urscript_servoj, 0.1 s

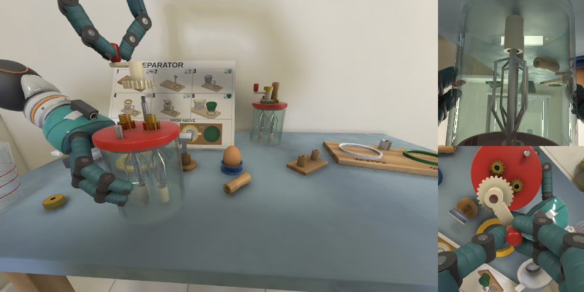R joints 133 22 -85 66 119 -92 -54, 466 110 243, -7 1 -100, -58 82 5, 4, tips 0 -11 145, 12 9 146, -12 9 146. L joints 70 67 -61 101 -44 57 7, 422 84 70, -26 -82 -51, 95 -30 0, 98, tips 0 60 146, 12 -55 147, -12 -55 147. Torso joints 427. Base. Head -6 22. Camera 194 -10 198, 92 -10 -38, -11 -99 0
servoj([2.3293, 0.3863, -1.4814, 1.1449, 2.0722, -1.5976, -0.9437]) # right
rq_move(247) # right
set_thumb([0.000, -0.011, 0.145]) # right
set_index([0.012, 0.009, 0.146]) # right
set_middle([-0.012, 0.009, 0.146]) # right
servoj([1.2224, 1.1721, -1.0608, 1.7663, -0.7664, 0.9990, 0.1279]) # left
rq_move(56) # left
set_thumb([0.000, 0.060, 0.146]) # left
set_index([0.012, -0.055, 0.147]) # left
set_middle([-0.012, -0.055, 0.147]) # left
set_torso([0.427])
set_base([0.000, 0.000, 0.0000])
set_head([-0.1063, 0.3881])

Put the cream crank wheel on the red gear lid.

servoj([2.3288, 0.3887, -1.4808, 1.1468, 2.0706, -1.5949, -0.9451]) # right
rq_move(255) # right
set_thumb([0.000, -0.004, 0.141]) # right
set_index([0.012, 0.002, 0.143]) # right
set_middle([-0.012, 0.004, 0.143]) # right
servoj([1.2204, 1.1718, -1.0635, 1.7664, -0.7710, 0.9974, 0.1265]) # left
rq_move(87) # left
set_thumb([0.000, 0.025, 0.145]) # left
set_index([0.012, -0.029, 0.146]) # left
set_middle([-0.012, -0.028, 0.146]) # left
